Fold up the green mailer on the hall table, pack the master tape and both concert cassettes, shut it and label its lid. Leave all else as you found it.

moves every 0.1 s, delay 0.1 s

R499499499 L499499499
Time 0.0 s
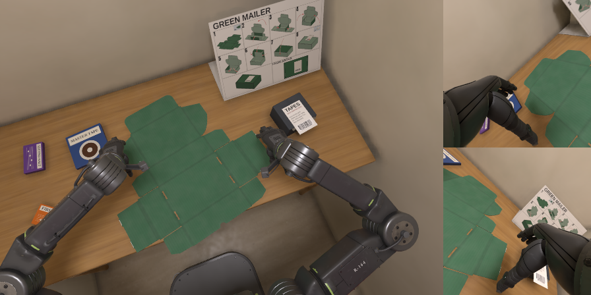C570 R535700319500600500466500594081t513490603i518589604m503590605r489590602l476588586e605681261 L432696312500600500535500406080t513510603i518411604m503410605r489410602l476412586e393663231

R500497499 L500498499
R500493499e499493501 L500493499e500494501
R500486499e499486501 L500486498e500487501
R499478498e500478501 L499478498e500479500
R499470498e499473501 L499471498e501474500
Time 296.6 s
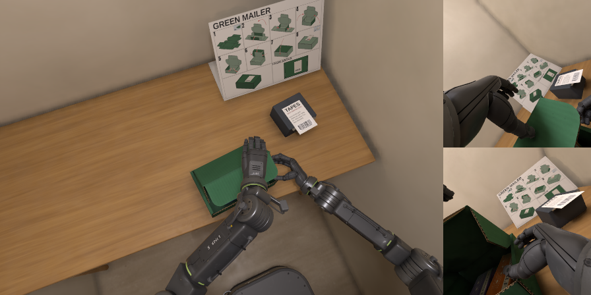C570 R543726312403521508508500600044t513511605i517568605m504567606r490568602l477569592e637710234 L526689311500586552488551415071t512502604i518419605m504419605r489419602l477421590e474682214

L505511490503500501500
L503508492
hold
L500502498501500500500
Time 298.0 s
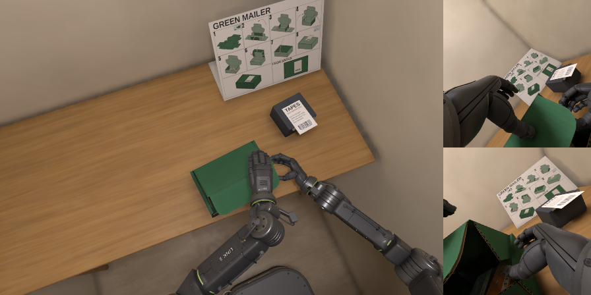C570 R543726313403521508508500600044t513511604i517568605m504567606r490568602l477569592e637710234 L531698303495585552496552415070t512502605i518419605m504419605r489419602l477421590e477690211

L505527489505499502500
L501527497504500502500
L496525506
L493521513500500500500
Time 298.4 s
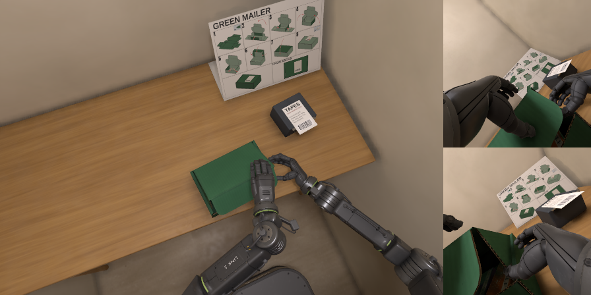C570 R543726312403521508508500600044t513511604i517568605m504567606r490568602l477569592e637711234 L532707301493582556495556417070t513502605i518419605m504419605r489419602l477421590e478696206

L492514514495500497500
L493509512490500495500
L495506508486500493500
L496505506484500492500
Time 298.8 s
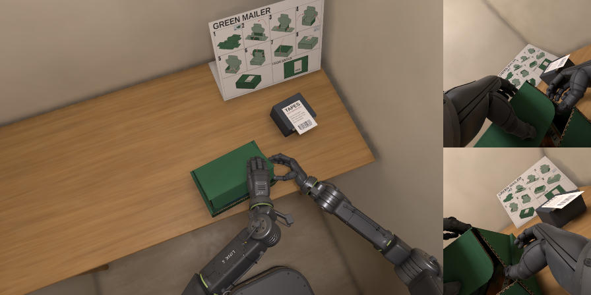C570 R543726312403521508508500600044t513511604i517568605m504567606r490568602l477569592e637711234 L530711304496587549497549413071t514503604i518419605m504419605r489419602l477421590e479695208

L497504505483500491500t498499500
L497503505484500491500e500484512
L498502503488501493500t497498500
Rt494500500
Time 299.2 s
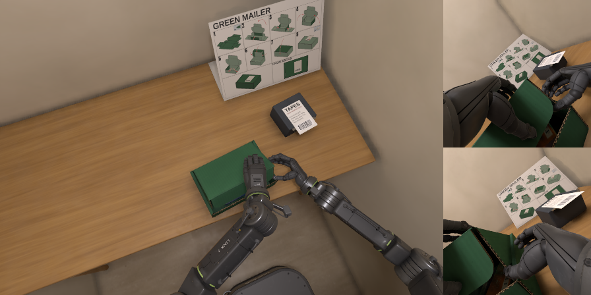C570 R543726313403521508508500600044t513511604i517568605m504567606r490568602l477569592e637711234 L529712305503594534501534406072t514504604i518419605m504419605r489419602l477421590e479692211

Lt497497501
Lt497496501
hold
Lt497495500
hold
R503501501 L499501500t496495500
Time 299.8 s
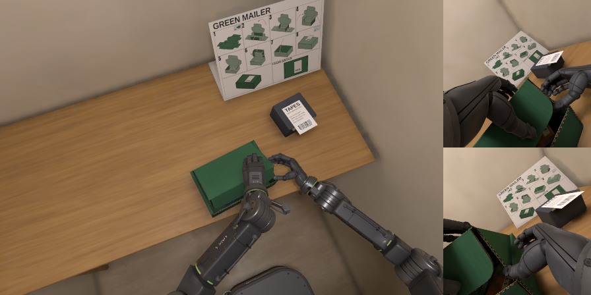C570 R543726312403521508508500600044t512511605i517568605m504567606r490568602l477569592e637710234 L529712305506595530501530405071t514503604i518419605m504419605r489419602l477420590e479690212

R506501502t495501499 L499501501
R508500504
R510500504 L499501501t496496501
R511500505 Lt496496501
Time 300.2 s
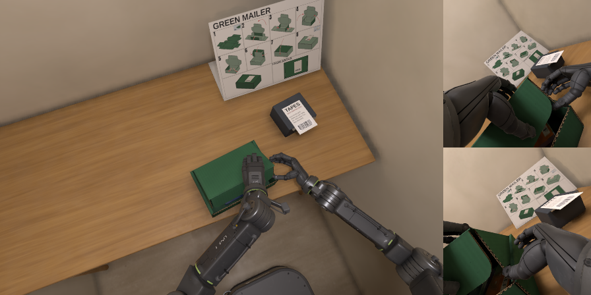C570 R544726313403521508508500600046t513509605i517568605m504567606r490568602l477569592e637710234 L529713306506595531501531405070t513502604i518419605m504419605r489419602l477420590e479690212

R511500504t494503499
Rt493504499
R505501502 Lt495497500
Rt493504500
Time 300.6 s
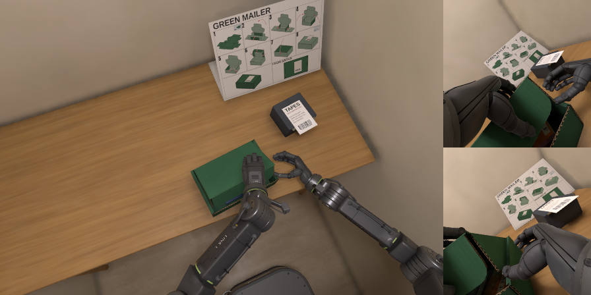C570 R547725314402520508508500600045t514510604i517568605m504567606r490568602l477569592e640708235 L529713306506595531501531405070t513501605i518419605m504419605r489419602l477420590e479690212

Rt492504500 L499501500
Rt492505499
Lt496498500
Rt491506499
R503501501t491506499
R504501502 L499502500t496498499
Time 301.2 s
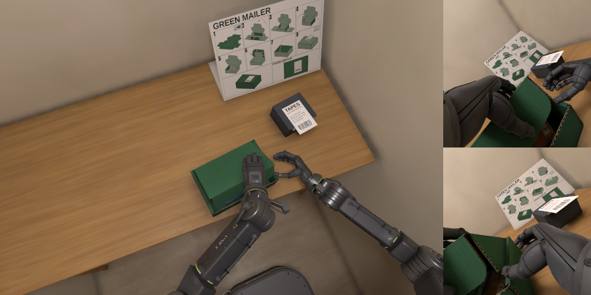C570 R547725315402520508508500600045t514510605i517568605m504567606r490568602l477569592e640708236 L529713306506595531501531405070t513501605i518419605m504419605r489419602l477420590e479690212

R505501502 L501506500
Rt491506498 L502510499499499500500
Rt490505498 L502510499t496498500i500501500
hold
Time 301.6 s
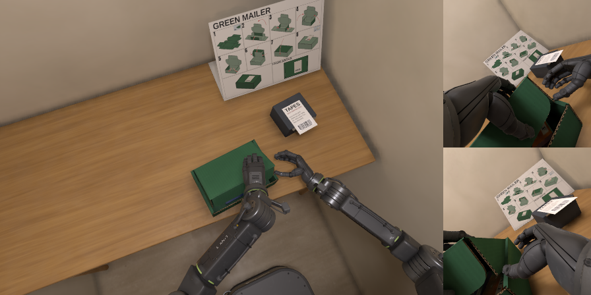C570 R548725315402520508508500600043t514512604i517568605m504567606r490568602l477569592e641707236 L530715306506595530502530405071t511502604i518418605m504419605r489419602l477420590e480691212

Lt498498501
Li500503501
Rt490504499 Lm500501500
Rt489504499 Lt499497500i500504501
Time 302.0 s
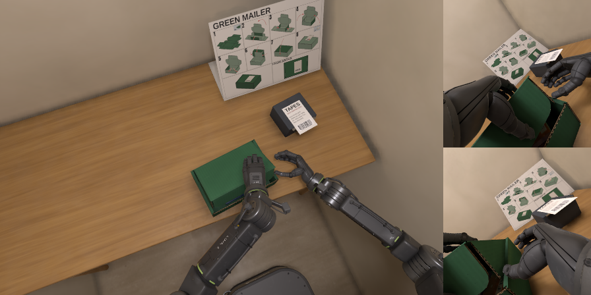C570 R548725315402520508508500600043t514512604i517568605m504567606r490568602l477569592e641707236 L530715306506595530502530405072t511503604i517418605m504419605r489419602l477420590e480691212

L500502499t499496500
Rt489503499 L501505498498501499500
L501508497496501498500i500504501
Rt489503498 L501508497t499496501
L501506498497500499500t499495501i501505501
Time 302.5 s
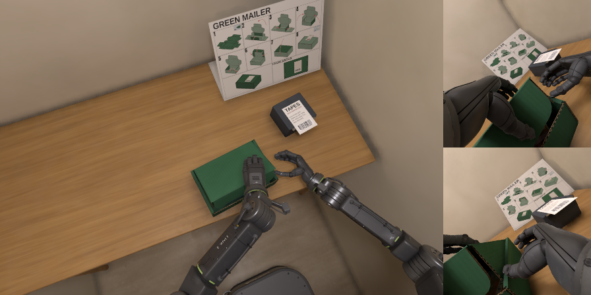C570 R548725315402520508508500600043t513512605i517568605m504567606r490568602l477569592e641707236 L530716305508596528502528404072t512503604i517418605m504419605r489419602l477420590e480691212

Lt500495501
Li500505501
Rt488502499 Lt500494501i500505501
hold
L500503500i500506501
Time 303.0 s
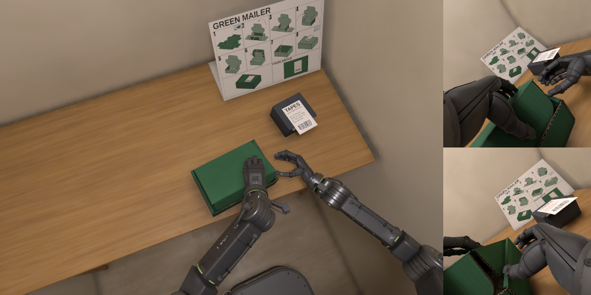C570 R548725315402520508508500600043t513512604i517568605m504567606r490568602l477569592e641707236 L530717305508596527503527404072t512503604i518418605m504419605r489419602l477420590e480691212

L500505499497500499500t499493501
L501507497496500499500
Rt488501498 L501507492497500500500m499500500
L501505487499500501500
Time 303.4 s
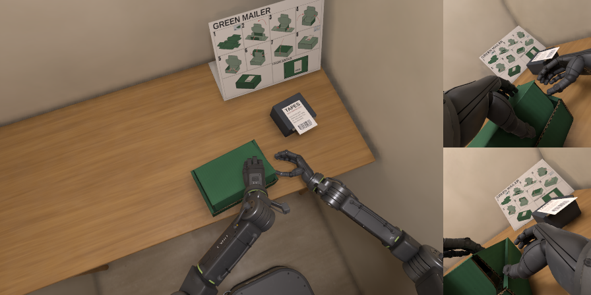C570 R548725315402520508508500600043t513512605i517568605m504567606r490568602l477569592e641707236 L531718304509596525503525403070t513502605i518419605m503419605r489419602l477420590e480691212

L501503482501500502500t499494500
L501500480502500503500t499497500m500501500
L502500478503500504500t500502499
L502501479t501505499i500507500
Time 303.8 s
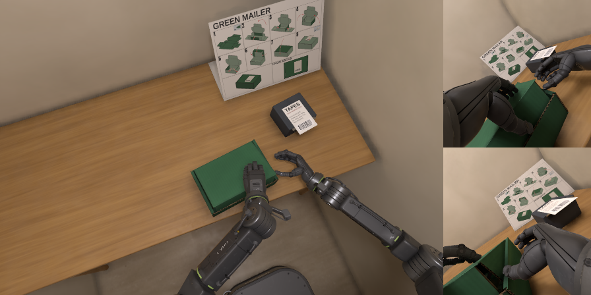C570 R548725315402520508508500600044t513511604i517568605m504567606r490568602l477569592e641707236 L531718299506596527503527404065t512497605i518419605m503419605r489419602l477420590e478694208

L503504481500500503500
L503506484498499503500t501503500
L503506488t500502500
L502505493
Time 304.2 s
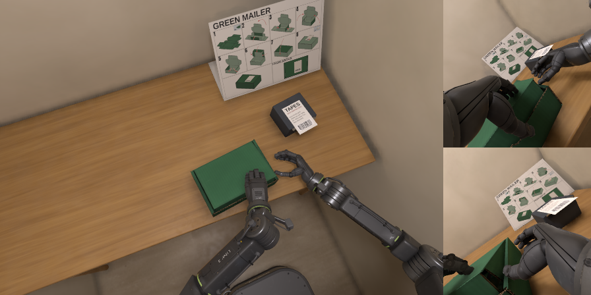C570 R548725315402520508508500600044t513511604i517568605m504567606r490568602l477569592e641707236 L531719294503596527503527404069t513502604i518421605m503419605r489419602l477420590e477696206

Li499504501
hold
L500501499499500500500i499503501m501500500
Li500503501
Rt489501499 L500500499
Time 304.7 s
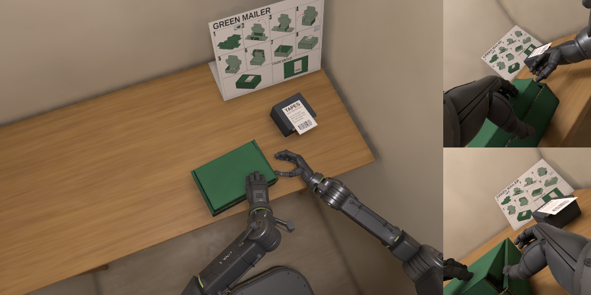C570 R548725315402520508508500600044t513511604i517568605m504567606r490568602l477569592e641707236 L531720293502596526503526404069t513502604i517420606m504419605r489419602l477420590e478696206

L500501499499500500500
L501505498497500501500i500503500
R502502500 L503510496494499502500
R508497504 L504514495492499503500i500502500e505498507
R516492509 L504515495491499503500
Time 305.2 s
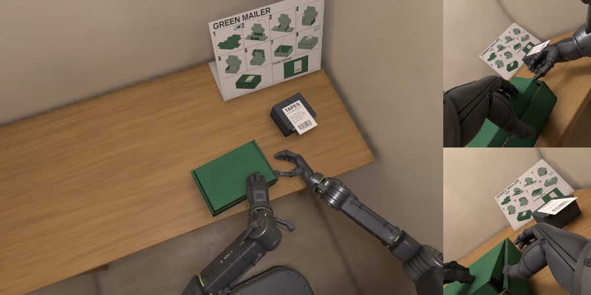C570 R549725316402520508508500600044t511511604i517568605m504567606r490568602l477569592e641707236 L532722292501598522503522402070t513502604i517421605m504418605r489419602l477420590e479696207

R523487513t492500499 L503514496
R526482514t506499501 L502510497m500502500
R527481513t509499501 L500506497i501500500
R526481512t508499501
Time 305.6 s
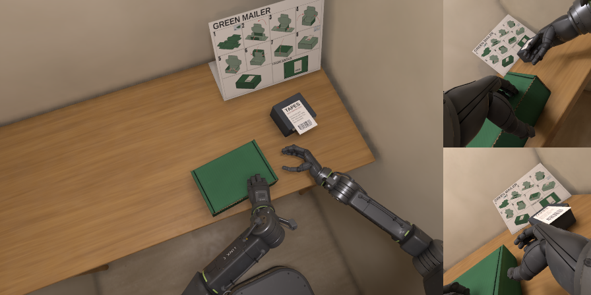C570 R556721320403521508508500600044t509511604i517568605m504567606r490568602l477569592e648700240 L533726291499599517503517401069t513502604i517422606m503418605r489419602l477420590e480696208

R519486509 L499502498
Li500499500
R504496501 Lm499504501
hold
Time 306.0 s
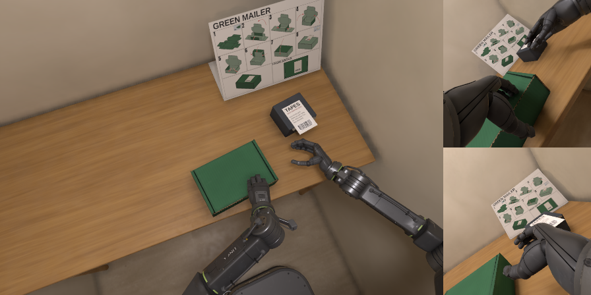C570 R561718322403521508508500600044t512511605i517568605m504567606r490568602l477569592e651696242 L533726291499599517503517401070t513502604i518421605m504418605r489419602l477420590e480696208

Li500499500
hold
Lm500505500
hold
R498499498
R497499498 Lm500505501
hold
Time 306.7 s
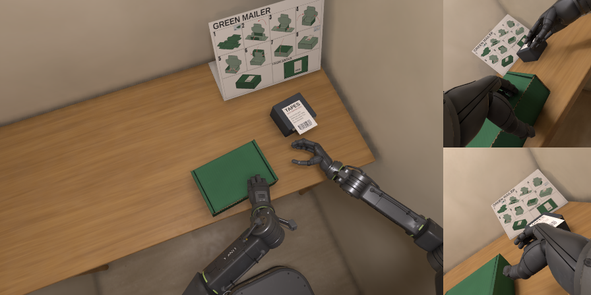C570 R561717322403521508508500600044t512511605i517568605m504567606r490568602l477569592e652696242 L533726291499599517503517401070t513502604i518420605m503419605r489419602l477420590e480696208

hold
Lm500505500
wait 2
Lm500505500
Rt500496500i501505501m500503500r500497499
Rt500489501i501512501m500509501r500482492l501490500
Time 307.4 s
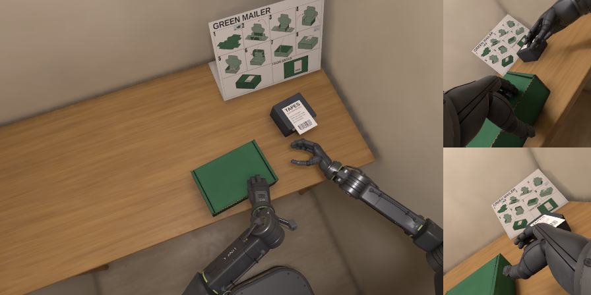C570 R561717322403521508508500600044t512511605i517568605m504567606r490568602l477569592e651696242 L533726291499599517503517401070t513502604i518420605m503419605r489419602l477420590e480696208

Rt500483499i502515500m501517500r501469476l503474491
Rt501483498i502513498m501518499r502471461l505464471
Ri501509498m501513499r502485463l503475461
Ri501506499r501496481l501491470
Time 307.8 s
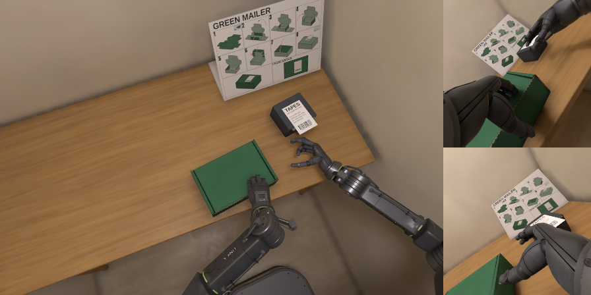C570 R561717322403521508508500600079t513493604i520584605m505586606r491534570l482535573e651696242 L533726291499599517503517401070t513502604i518420605m503419605r489419602l477420590e480696208

Lm500505501
Rt500499500i500501500r500500497l501501496
hold
hold
